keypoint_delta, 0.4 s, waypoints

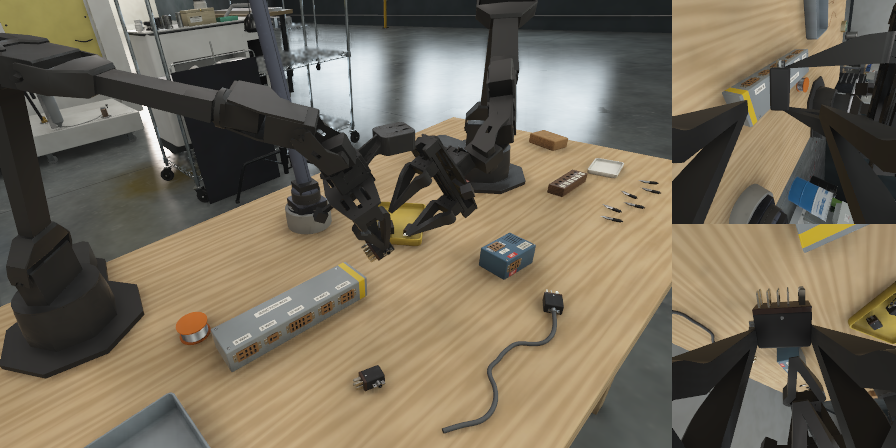R 41 331 508, 44 89 14, -28 -1 96, 38. L 79 318 533, -78 51 -36, -50 -86 -14, 53. Camera 464, -4 52 86, 100 7 0

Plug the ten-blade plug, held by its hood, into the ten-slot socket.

R479515478443520475492513469 L469506498492530536539523479
